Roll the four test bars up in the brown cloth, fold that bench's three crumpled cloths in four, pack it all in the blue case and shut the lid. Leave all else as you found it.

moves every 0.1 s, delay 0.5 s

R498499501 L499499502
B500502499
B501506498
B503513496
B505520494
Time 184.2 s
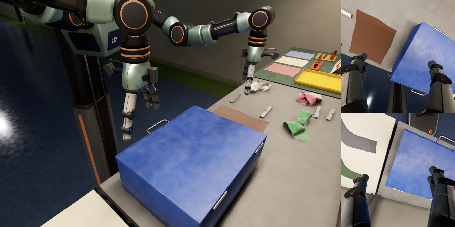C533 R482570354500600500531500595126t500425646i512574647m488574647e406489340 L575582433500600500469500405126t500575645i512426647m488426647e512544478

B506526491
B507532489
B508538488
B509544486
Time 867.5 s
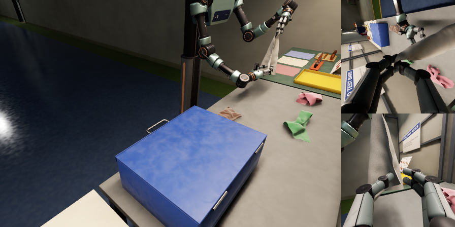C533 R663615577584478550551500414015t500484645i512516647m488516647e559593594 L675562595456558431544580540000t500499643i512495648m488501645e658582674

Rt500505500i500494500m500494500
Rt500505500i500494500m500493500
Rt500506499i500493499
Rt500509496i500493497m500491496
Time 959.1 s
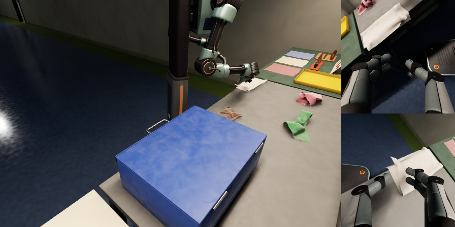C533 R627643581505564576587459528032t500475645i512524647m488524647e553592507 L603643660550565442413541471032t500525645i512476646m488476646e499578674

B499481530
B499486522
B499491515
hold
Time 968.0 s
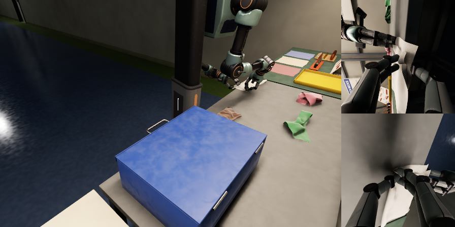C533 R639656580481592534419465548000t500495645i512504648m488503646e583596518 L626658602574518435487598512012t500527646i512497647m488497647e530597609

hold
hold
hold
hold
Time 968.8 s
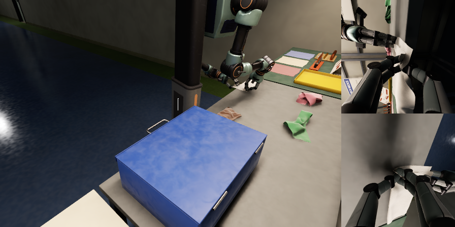C533 R639656580481592534419465548000t500496645i512504648m488503646e583596518 L626658602574518435487598512000t500515642i512503644m488504643e530597609

hold
R500499500501501500500 L499499500
R503494502501504502500 L501494502497499502500
R505489504501506504500 L504488503495498505500
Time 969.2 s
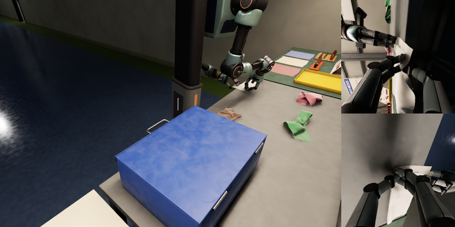C533 R639656580481592534419465548000t500496645i512504648m488503646e583596518 L626658602574518435487598512000t500515642i512503644m488504643e530597609

R507486506501508505500t500524485i500477487m500480489 L505485504494498506500
R507486506501509505500t500519490i500481490m500485492 L505485505493497506500
R508485506501510506500t500514494i500485493m500489495 L505485505493497507500
R508485506501510507500 L506485505493497507500
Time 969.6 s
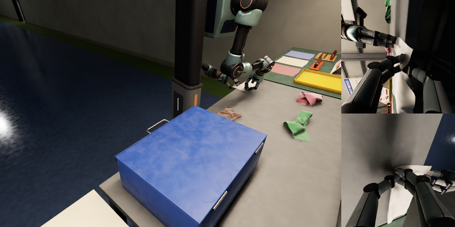C533 R639656580481592535420465549000t500495645i512504648m488503646e583596517 L626658602574518435486598511000t500515642i512503644m488504643e530597609

R508486507501511507500t500514493 L507485506492497507500
R509486508501512508500 L507485507491497508500
R510485508500513508500 L507485507491496509500
R509486507500513508500 L507486507491496508500
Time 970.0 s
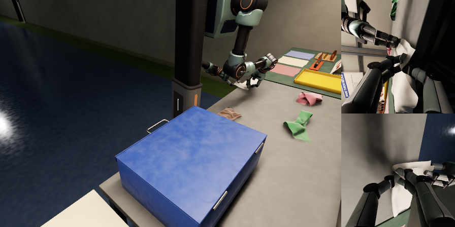C533 R643650583478590539431458559000t500495645i512505648m488503647e588597518 L628651604575519436476597500000t500515642i512503644m488504643e528597607

R509487508500512509500 L507487506491496508500
R509489508500512509500 L507488507491496508500
R509490508499513508500 L507489506491496508500
R509491507499513508500 L507490507491496508500
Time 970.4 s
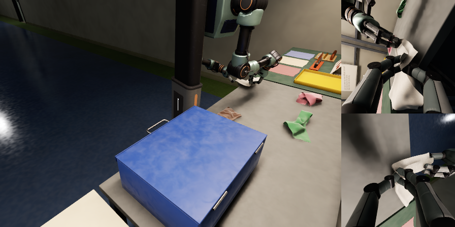C533 R647644586475587543447450569000t500495645i512505649m488504647e594597518 L632645607575520437465593487000t500515642i512503644m488504643e528597607

R508491507499513509500 L507491507491496508500
R508491507499512509500 L507491507491497508500
R509491508499512508500 L507491506491497508500
R508492507499512508500 L506491506492496507500
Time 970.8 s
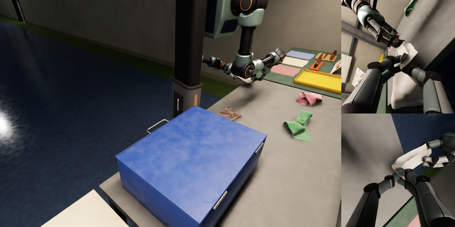C533 R651639590473584547467446577000t500495645i512505649m488504647e600597519 L635641610576521439455585473000t500515642i512503644m488504643e528597607

R505495504499508505500 L503494504495497504500
Lm500517490
hold
Li500518489
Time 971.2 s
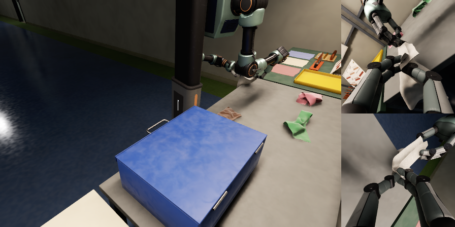C533 R655636593471581551489444582000t500495645i512505649m488504647e605596520 L638637613577522440447575460000t500515642i512503644m488504643e530597609

Lt500477488m500517489
hold
hold
hold
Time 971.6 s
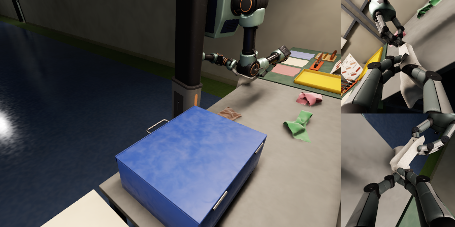C533 R656635594471580552497445583000t500495645i512505649m488504647e607596521 L639636614578522441446571455000t500515642i512503644m488505644e530597609

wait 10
R494494499499505504500 L494495499499500505500
R488490498498510509500 L489490499498500509500
R485489498498512511500 L486487500497500510500
R484489498498512511500 L486487500497500511500
R485489498498512511500 L486488499497500511500
R485490498498512512500 L487489500497500510500
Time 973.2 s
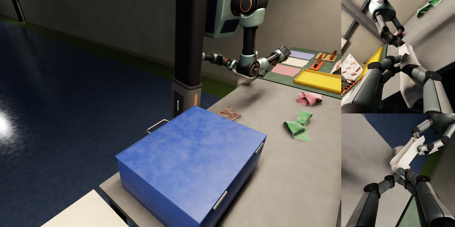C533 R655634594470580553500445584000t500495645i512505649m488504647e606596521 L639635614577524441444569454000t500515642i512503644m488505644e529597608

R485489498498512512500 L487488500497500510500
R485489498498511511500 L487488500497500510500
R485489498498511511500 L487488499497500510500
R485489498497512512500 L486488499497500511500
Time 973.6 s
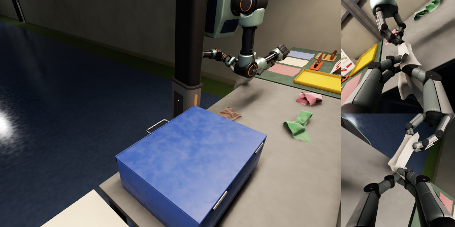C533 R649630594468577556523449583000t500495645i512505649m488504647e602597519 L633630614573533440434558452000t500515642i512503644m488505644e525597607

R486489498497512511500 L487488499497500511500
R485489498498512511500 L487488500497500510500i500519489
R485489498498512512500 L487488500497500510500
R485489498498512512500 L486488499497501511500
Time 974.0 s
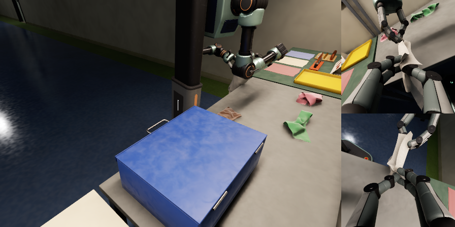C533 R643625593465573559545458579000t500495645i512505649m488504647e598597516 L628626614567541438427545449000t500515642i512503644m488505644e522596607

R485489498498512511500 L487488499497501511500
R485490498498512511500 L487487499497500510500
R485490498498511511500 L487488500497500510500
R486490498498510511500 L488489500497500510500
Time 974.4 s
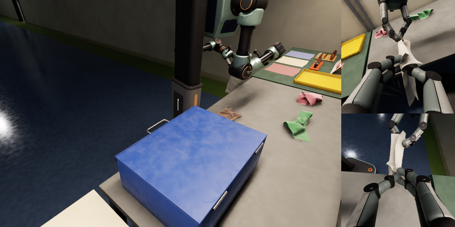C533 R637621593464569562564470570000t500495645i512505649m488504647e593597514 L622622614561548437421531447000t500515642i512503644m488505644e520596608

R491493499499507507500 L492492500
R496497499 L497497499500500502500
R499499499
L500499499
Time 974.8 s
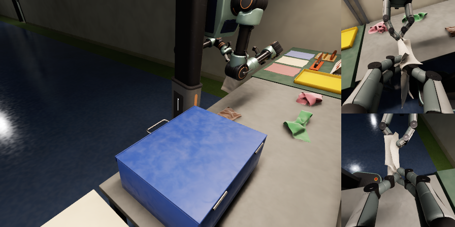C533 R631617592464565566579484559000t500495645i512505649m488504647e587597512 L617617614553554434417516446000t500515642i512503644m488505644e519596610

hold
hold
L498499499
hold
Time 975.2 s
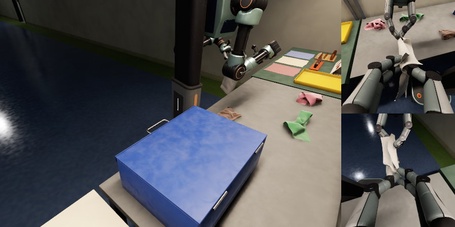C533 R629615592464564568584490554000t500495645i512505649m488504647e585596511 L615615614550556434417511446000t500515642i512503644m488505644e520596611

hold
hold
hold
B501503496
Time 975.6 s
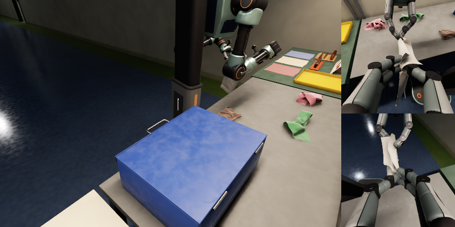C533 R629615592464564568583490554000t500495645i512505649m488504647e585596511 L615615614550556434416511446000t500515642i512503644m488505644e520596611

B502509489
L499499500 B503516481
B505522473
B507529464
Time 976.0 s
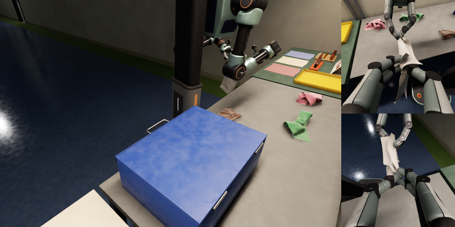C533 R629615592464564568583489554000t500495645i512505649m488504647e585596511 L615615614550556434416511446000t500515642i512503644m488505644e519596611

B509535457
B511541449
B512545443
B513549438
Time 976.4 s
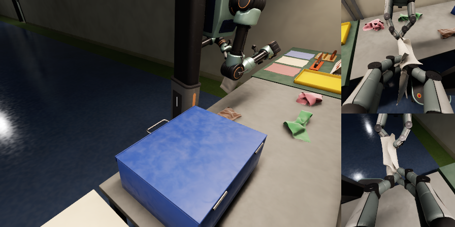C533 R629615592467564570586489550000t500495645i512505649m488504647e581596515 L616615615546556431414511450000t500515642i512503644m488505644e520596618

B515555431
B516558427
B517561423
B518563421
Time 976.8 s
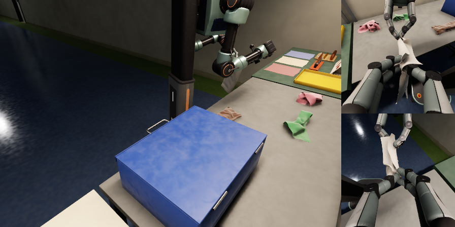C533 R629615597478564574592489537000t500495645i512505649m488503647e570596526 L619615621536556426408511463000t500515642i512503644m488505644e525596637

B519565418
B520566416
B521568412
B520567415
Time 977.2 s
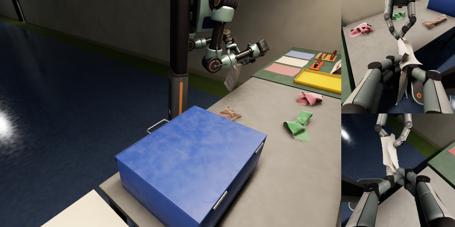C533 R629615603494564577598489517000t500495645i512505649m488503647e557596546 L625615629520556419402511483000t500515642i512503644m488505644e536596664

B520566416
B519566417
B519566416
B518562421
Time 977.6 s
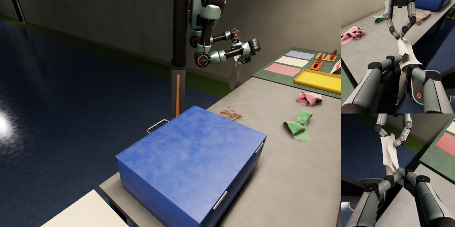C533 R631615610513564576599489492000t500495645i512505649m488503647e547596572 L634615636499556417401511508000t500515642i512503644m488505644e556596692

B518559424
B516557428
B514552434
B513548440
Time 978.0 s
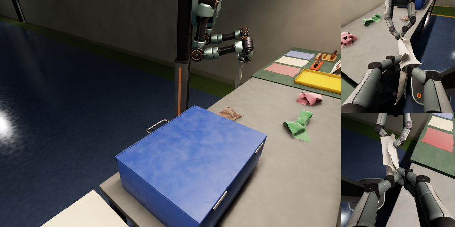C533 R636615616531564571594489468000t500495645i512505649m488503647e545596600 L644615640479556420406511532000t500515642i512503644m488504644e582596713

B511543446
B509537453
B508532459
B506525468
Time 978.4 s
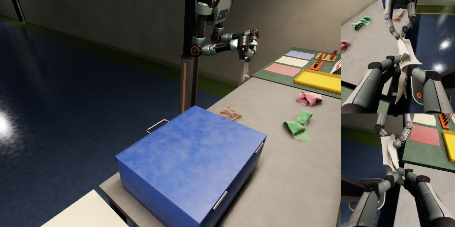C533 R641615620545564562586489449000t500495645i512505649m488503647e548596623 L654615642463556426415511551000t500515642i512503644m488504644e609596726

B504519477
B503513484
B502506492
hold
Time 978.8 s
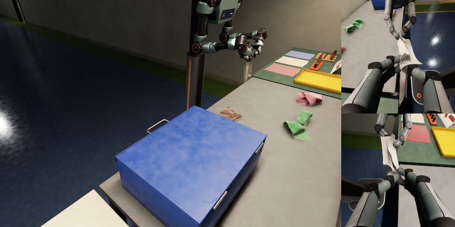C533 R644615622553564555577489438000t500495645i512505649m488503647e553596639 L660615642452556432423511563000t500515642i512503644m488504644e628596732

hold
hold
hold
hold
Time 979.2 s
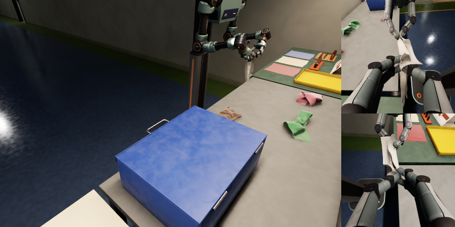C533 R645615623556564553574489434000t500495645i512505649m488503647e555596644 L663615642449556434426511567000t500515642i512503644m488504644e635596733

hold
hold
hold
hold
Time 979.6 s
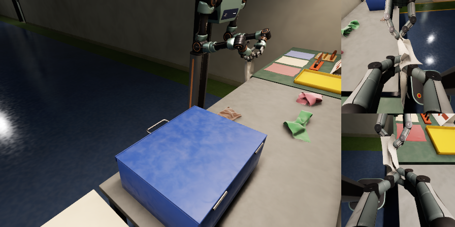C533 R645615622556564553574489434000t500495645i512505649m488503647e555596644 L662615641449556434426511566000t500515642i512503644m488504644e635596733

hold
R507509495499500499500 L507509496499500499500
R515519489498499498500 L515520490498499498500
R519525486498499498500 L519525487498499498500
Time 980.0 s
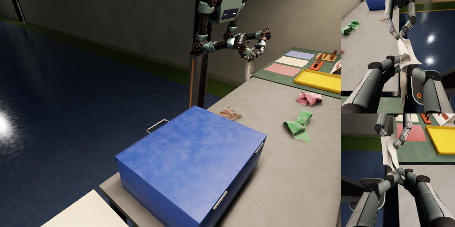C533 R645615622556564553574490434000t500495645i512505649m488503647e555596644 L662615642449556434426511566000t500515642i512503644m488504644e635596733

R519524486498499498500t500516491i500482491m500488494 L519524487498499498500
R519523485497500498500 L519523487498499497500
R519521485497500498500t500519489i500480489m500486492 L519521487498499497500
R519518484498500498500t500522487i500478488m500483491 L521518485498499498500
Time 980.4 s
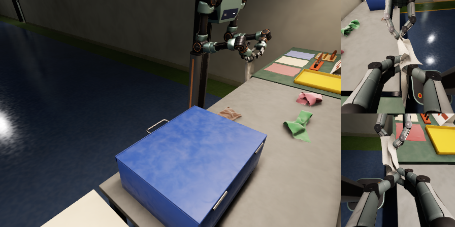C533 R648619620557564552574488434000t500495645i512505649m488503647e558597642 L665619640450555433426513566000t500515642i512503644m488504644e637597732

R521515481498500498500t500521488m500484492 L522515482499499498500
R523513479t500522487m500484491 L523513480
R523513479499500499500t500519490i500480490m500486493 L523512480499499498500
R523512480499500499500t500522487i500478488m500484491 L523512480
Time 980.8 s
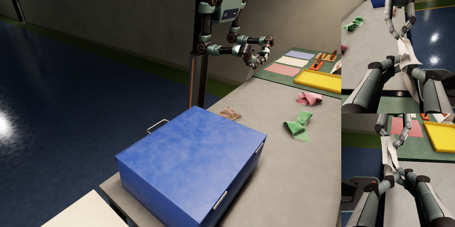C533 R657629614558564551575484436000t500495645i512505649m488503646e564597637 L674629634452555431426517565000t500515642i512503644m488504644e643597727

R523511480t500525485i500476487m500481490 L523512480
R522510481498501499500t500527483i500474485m500479488 L523510481499500498500
R521509481498501498500t500524485i500476487m500481490 L522509481
R521508481498500498500t500527483i500474485m500479488 L521507482499500498500
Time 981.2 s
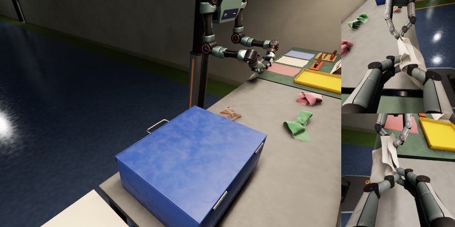C533 R666636605559563551575481436000t500495645i512505648m488502646e573596629 L684636625454555430426519564000t500515642i512503644m488504644e651596719

R520506482498500498500t500529480i500472483m500477486 L520506482498500498500
R520505482497500498500t500527483i500474485m500479488 L520505483498499497500
R519505483497501498500t500526483m500480488 L520506483498499497500
R520505482498501498500t500521487i500479488m500484491 L521506482
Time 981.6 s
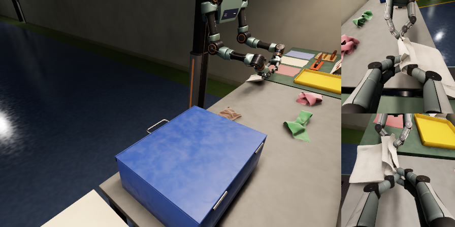C533 R676641597560563549574479436000t500495645i512505648m488502646e582593620 L694641617455554429426521564000t500515642i512503644m488505644e661593710

R518505484498500498500t500521488i500479489 L519505484499500498500
R512503489t500516491i500483491m500488494 L512502490499500498500
Rt500515492i500484492m500489494
Rm500489495
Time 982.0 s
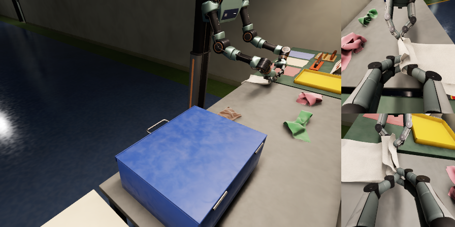C533 R685643589562562548574475437000t500495645i512505648m488502646e591588612 L702644609457554428427525563000t500515642i512503644m488505644e670588701

hold
hold
hold
R492489505 L493489506501500500500
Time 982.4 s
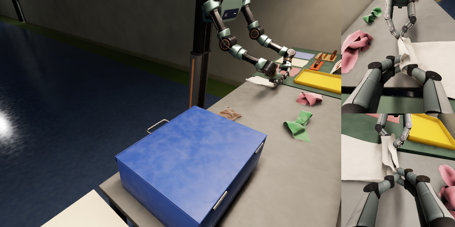C533 R691646584563562547573473438000t500494645i512505648m488503646e597582606 L708646604457553427427527563000t500515642i512503644m488504644e677582694

R485478512501500501500 L484479512501500501500
R479472516502501502500 L477474517501500502500
R476467519502500502500t500519490i500481490m500486493 L474470520502500502500
R475466519502500502500t500521488i500479489m500484492 L474468521502500503500
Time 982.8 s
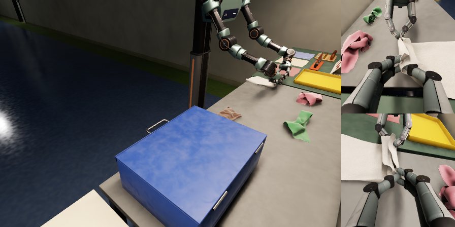C533 R691645584563562547573472438000t500494645i512505648m488503646e597582606 L708645604458554427427528563000t500515642i512503644m488504644e677582695

R475466519502500502500t500524485i500477487m500482490 L474467520502500503500
R476465519503500503500t500527483i500474485m500480488 L474467519501501503500
R475465520t500529480i500472483m500477486 L474466519501501503500
R475465520502499502500 L474467520502501503500
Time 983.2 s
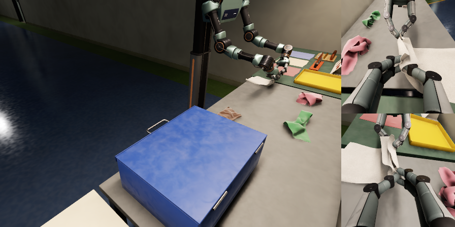C533 R683635590562562547573475437000t500494645i512505648m488503646e587590615 L700636611457555428426525563000t500515642i512503644m488505644e666590704

R474466520503499502500t500529480 L473468521
R475468519503499502500 L474470519501500502500
R475470518502499502500 L475472518502500503500
R476472517502500502500 L476473516
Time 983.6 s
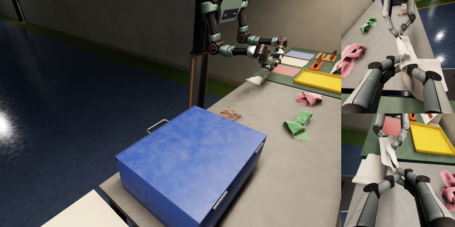C533 R673620598560563549574479436000t500495645i512504648m488502646e579594622 L689622619455555430425520564000t500515642i512503644m488505644e656595713

R475472518502500502500 L476473516501501502500
R475472518502499502500 L476474517501501502500
R474471519502499502500t500526483i500474485m500480488 L476473517502501502500
R475474518t500529481i500472484m500478487 L476475517502500502500
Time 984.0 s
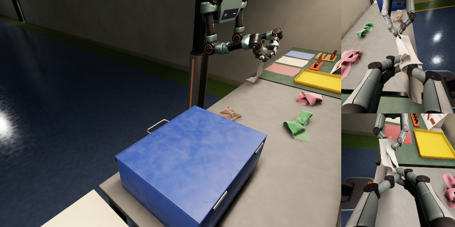C533 R663608605558564551575483436000t500495645i512504648m488502646e574595626 L680611626454555431425517564000t500515642i512503644m488505644e650596718

R477480516502500501500i500472483 L478481515501500502500
R479487514i500473484 L479488513
R482497510t500526484i500475486m500480489 L482497509500501501500
R486506507t500521488i500479489m500484492 L485506506
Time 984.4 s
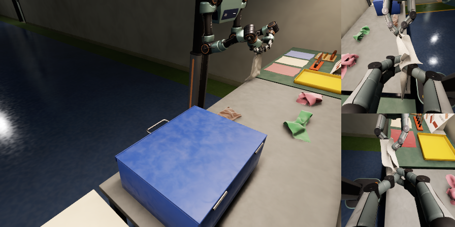C533 R652595613556564552575487435000t500495645i512504648m488502646e567597629 L669598634452556432425513564000t500515642i512503644m488505644e642597722

R490515504t500515492i500484492m500489494 L490516504
R494523503t500514493m500490495 L494523503
R498530502i500484492 L498530502
R500533501 L500533501
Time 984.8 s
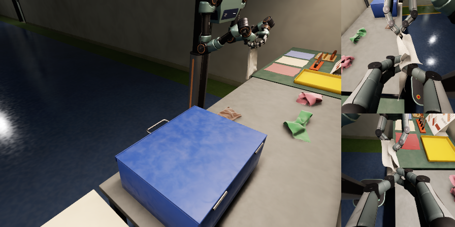C533 R643590619556564553575489435000t500495645i512504648m488502646e559597629 L660593639451556433424511564000t500515642i512503644m488505644e635597723

R502534499 L502534500
R504532496 L505532497
R509529492499500499500 L509529493499500499500
R514526488498500499500 L513526489499500498500
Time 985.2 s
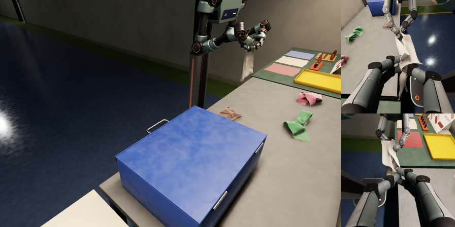C533 R640599620556564553575489435000t500495645i512505648m488502646e552596633 L657602640450555433425511565000t500515642i512503644m488505644e629596726

R517524485498500498500 L515524487499500498500
R518524484498500498500t500515492m500489494 L517523486498500497500
R518524484498500498500t500518490i500481490m500487493 L517523486498500497500
R519522484497500498500t500516492i500483492m500488494 L517522486498499498500
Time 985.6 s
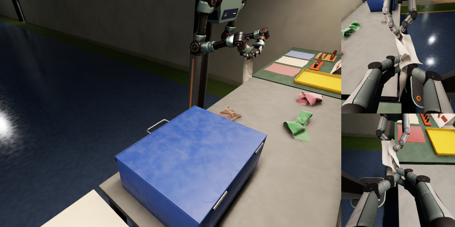C533 R643613618556564553575489435000t500495645i512505648m488502646e551596636 L660616638450555433425511565000t500515642i512503644m488505644e629596728

R519520483t500518490i500481490m500487493 L518519485498499498500
R520518482498501499500t500521488i500479489m500484492 L520516484
R522516481498501499500t500519490i500481490m500486493 L521514482499500498500
R523514480t500521488i500479489m500484492 L521512481
